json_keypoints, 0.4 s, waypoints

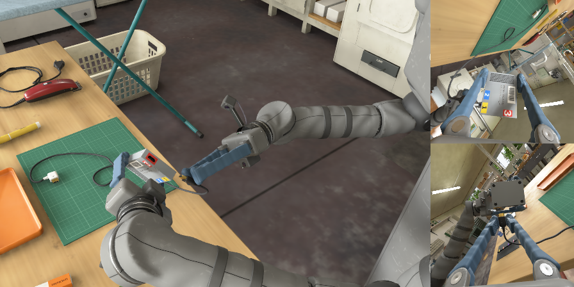R 466 -82 130, 74 68 4, 54 -55 -64, 17. L 570 -79 133, 16 -91 -38, 72 -16 68, 69. Camera 446 449 676, -2 -75 -66, -100 2 2
{"right": {"points": [377.8, -163.1, 125.4, 456.2, -71.8, 141.5, 476.2, -92.3, 117.7]}, "left": {"points": [551.1, 30.8, 178.8, 601.8, -85.6, 163.3, 538.1, -71.7, 103.4]}}

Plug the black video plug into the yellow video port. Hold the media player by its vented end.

{"right": {"points": [376.0, -130.3, 130.0, 466.1, -52.4, 148.0, 475.9, -63.1, 134.3]}, "left": {"points": [551.2, 34.6, 175.1, 600.0, -81.1, 161.3, 539.1, -73.8, 111.3]}}
